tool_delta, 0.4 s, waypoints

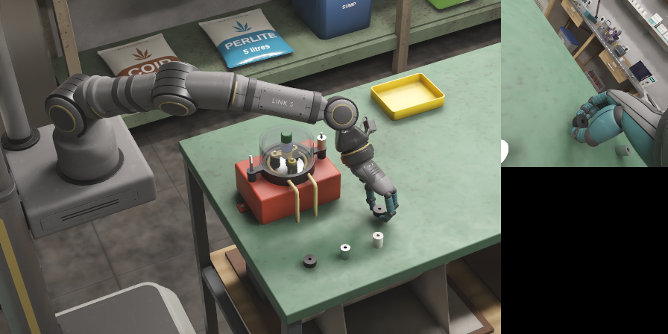R 200 1152 1200, 0 100 0, 63 0 -78, 19, tips 14 24 104, 21 55 105, 6 55 105. Base. Camera 1173, -3 65 76, 100 5 0

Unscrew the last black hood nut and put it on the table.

R501503511500500500485t501507498i499497499m500496499 B500500500
